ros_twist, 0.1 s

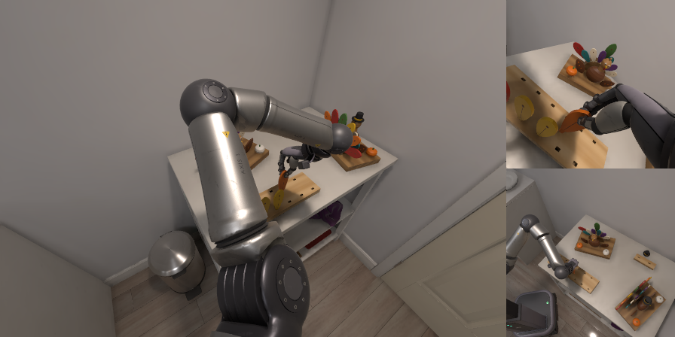R 61 -516 1012, 14 14 -98, 72 -69 0, 1, tips 13 31 105, 20 44 106, 6 45 106, -8 34 49. Base. Head -78 45. Camera 66 -82 1455, 15 -69 -71, -98 -21 0

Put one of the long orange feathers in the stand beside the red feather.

twist: {linear: {x: 0.224, y: -0.015, z: 0.065}, angular: {x: -0.32, y: 0.26, z: 0.23}}
gripper: {position: 0.000}
thumb: {thumb_x: 0.000, thumb_y: 0.000, thumb_z: 0.000}
index: {index_x: 0.000, index_y: 0.000, index_z: 0.000}
middle: {middle_x: 0.000, middle_y: 0.000, middle_z: 0.000}
ring: {ring_x: 0.000, ring_y: 0.000, ring_z: 0.000}
cmd_vel: {linear: {x: 0.000, y: 0.000}, angular: {z: 0.00}}
head: {pan: 0.00, tilt: 0.00}
